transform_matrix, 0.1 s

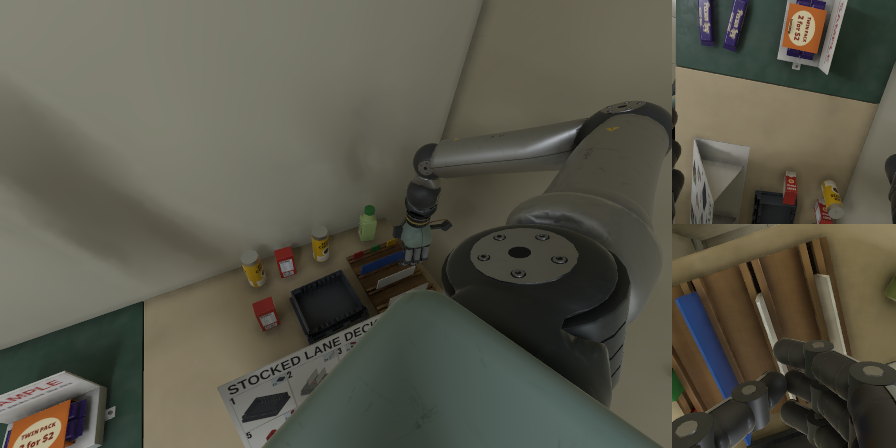R 292 -543 136, -7 3 -100, -83 56 7, 0, tips 0 -7 144, 23 3 145, 0 7 148, -23 3 146. L 541 241 517, 0 0 -100, 97 -26 0, 126, tips 0 76 145, 23 -74 147, 0 -74 147, -23 -74 147. Base. Head -46 47. Camera 110 -59 797, 47 -48 -74, -72 -70 0
right matrix: -0.558 -0.827 -0.068 0.292 -0.830 0.558 0.026 -0.543 0.016 0.071 -0.997 0.136; gripper: 0.000; thumb: 0.000 -0.007 0.144; index: 0.023 0.003 0.145; middle: 0.000 0.007 0.148; ring: -0.023 0.003 0.146
left matrix: 0.256 0.967 -0.004 0.541 0.967 -0.256 -0.003 0.241 -0.004 -0.003 -1.000 0.517; gripper: 0.126; thumb: 0.000 0.076 0.145; index: 0.023 -0.074 0.147; middle: 0.000 -0.074 0.147; ring: -0.023 -0.074 0.147
base: 0.000 0.000 0.000
head: -0.798 0.827

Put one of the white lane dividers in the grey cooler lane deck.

right matrix: -0.491 -0.868 -0.077 0.297 -0.871 0.491 0.028 -0.538 0.014 0.080 -0.997 0.135; thumb: 0.000 -0.006 0.144; index: 0.023 0.003 0.146; middle: 0.000 0.003 0.145; ring: -0.023 0.004 0.146
left matrix: 0.256 0.967 -0.003 0.541 0.967 -0.256 -0.003 0.241 -0.004 -0.003 -1.000 0.517
